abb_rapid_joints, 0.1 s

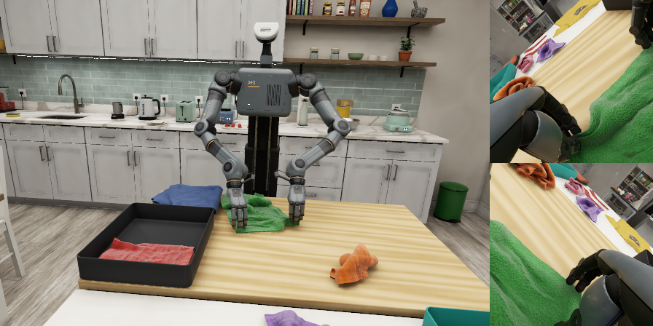R joints 29 20 -54 68 10 -41 45, 613 -62 811, 1 1 -100, 96 28 1, 55, tips 16 11 124, 27 82 125, 6 82 125, -16 83 121. L joints 28 40 -67 86 5 -50 76, 568 152 822, 0 2 -100, -100 -1 0, 1, tips 16 -40 123, 24 -57 125, 6 -58 125, -13 -51 121. Torso joints 800. Base. Camera 1736 33 1388, -96 -7 -28, -8 100 3
T_ROB_R: MoveAbsJ [28.5,20.2,-54.3,68.2,10.1,-40.6,44.5], vmax, fine, tool0;
T_ROB_R: g_MoveTo 54.7;
T_ROB_R: Set_thumb [16.4,11.2,123.7];
T_ROB_R: Set_index [26.8,82.4,124.7];
T_ROB_R: Set_middle [5.6,82.4,124.8];
T_ROB_R: Set_ring [-15.8,82.6,121.1];
T_ROB_L: MoveAbsJ [27.5,40.2,-66.5,86.3,4.6,-49.6,76.4], vmax, fine, tool0;
T_ROB_L: g_MoveTo 1.2;
T_ROB_L: Set_thumb [16.2,-40.2,122.5];
T_ROB_L: Set_index [24.4,-57.4,125.4];
T_ROB_L: Set_middle [5.6,-58.4,125.3];
T_ROB_L: Set_ring [-12.9,-50.5,121.3];
Set_torso [800.2];
Set_base [0.0,0.0,0.0];

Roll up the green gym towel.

T_ROB_R: MoveAbsJ [28.9,19.3,-54.6,65.9,10.1,-39.1,44.2], vmax, fine, tool0;
T_ROB_R: g_MoveTo 54.6;
T_ROB_R: Set_thumb [16.5,11.0,123.7];
T_ROB_R: Set_index [26.7,82.6,124.7];
T_ROB_R: Set_middle [5.6,81.8,124.9];
T_ROB_R: Set_ring [-15.7,82.8,121.1];
T_ROB_L: g_MoveTo 0.0;
T_ROB_L: Set_thumb [21.4,-69.6,107.8];
T_ROB_L: Set_index [22.4,-36.1,115.8];
T_ROB_L: Set_middle [5.6,-47.2,119.8];
T_ROB_L: Set_ring [-13.0,-50.5,120.7];
